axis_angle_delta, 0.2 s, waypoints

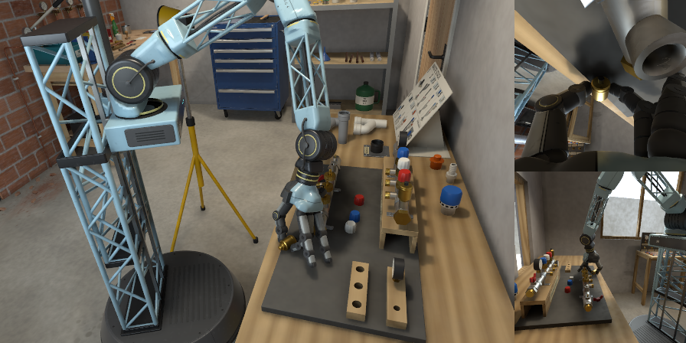R 448 -357 42, -32 -19 -93, 52 -86 0, 26, tips 0 -25 176, 30 116 165, 0 24 178, -30 114 166. Base. Camera 303 -1137 733, 8 86 -51, 99 -13 -7

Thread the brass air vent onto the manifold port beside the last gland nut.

position: 0.6 0.4 3.0; rotation: 0.28 -0.32 0.91 14.1; gripper: 1.1; thumb: 0.0 0.6 -0.2; index: 0.0 -0.7 0.5; middle: 0.0 -1.2 -0.4; ring: 0.0 -0.8 0.5
base: 0.0 0.0 0.0
